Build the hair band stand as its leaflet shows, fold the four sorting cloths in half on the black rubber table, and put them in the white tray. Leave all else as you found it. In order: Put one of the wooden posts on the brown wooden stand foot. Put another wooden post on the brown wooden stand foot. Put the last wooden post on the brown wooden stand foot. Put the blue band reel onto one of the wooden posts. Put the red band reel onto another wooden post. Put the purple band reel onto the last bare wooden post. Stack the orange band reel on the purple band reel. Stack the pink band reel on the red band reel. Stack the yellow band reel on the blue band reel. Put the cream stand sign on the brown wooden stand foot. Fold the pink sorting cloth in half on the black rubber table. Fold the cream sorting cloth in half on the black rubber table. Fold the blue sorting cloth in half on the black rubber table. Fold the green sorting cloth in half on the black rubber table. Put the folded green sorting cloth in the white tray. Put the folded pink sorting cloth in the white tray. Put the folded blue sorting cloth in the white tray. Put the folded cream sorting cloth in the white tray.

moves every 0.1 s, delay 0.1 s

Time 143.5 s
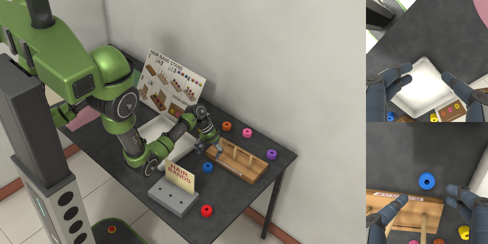C543 R529834542500600500411500545066t500458646i512541647m488541647e461776482 L421808589500600500499500600050t500534645i512467646m488467646e349776531

R499523499
R500516499
hold
hold
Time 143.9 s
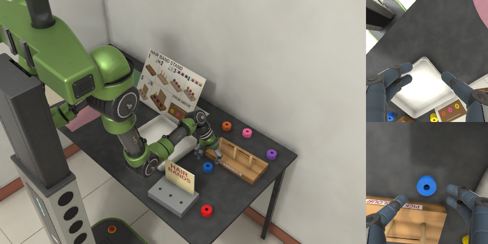C543 R529842542500600500411500545067t500457646i512541647m488541647e461776482 L421808589500600500499500600050t500534645i512467646m488467646e349776531

hold
hold
R499502500
R499504500i500499500m500499500
R499509500t500501500m500500499
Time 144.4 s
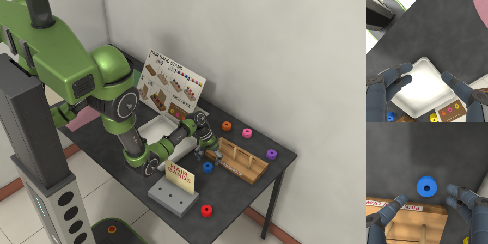C543 R529843542500600500411500545067t500457646i512541647m488541647e461776482 L421808589500600500499500600050t500534645i512467646m488467646e349776531

R499514499t500500499m500500499
R500519499t500504500i500497500m500497500
R500521499500500499500t500502500i500498500m500499501
R500522499t500504500i500497500m500497500
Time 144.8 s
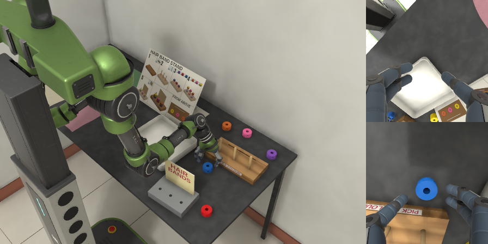C543 R529847542500600500411500545065t500458645i512540647m488540646e461776483 L421808589500600500499500600050t500534645i512467646m488467646e349776531

R499520499t500501500i500499500m500499500
R499516499i500501500m500500499
R499511500t500499500i500501500m500501500
hold
